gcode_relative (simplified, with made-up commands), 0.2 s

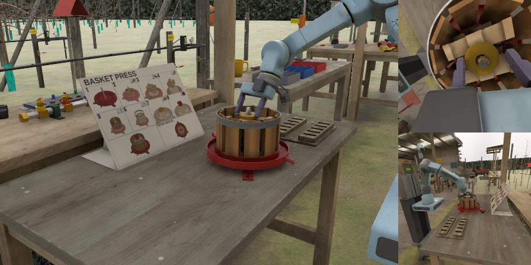R 571 -31 958, 8 50 -86, 98 -18 -1, 66. Base. Camera 93 908 1256, 56 -76 -32, -81 -59 -1

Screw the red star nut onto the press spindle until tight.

G91 G1 X2.9 Y-2.4 Z23.0 A-1.0 B0.0 C1.5 S66.3
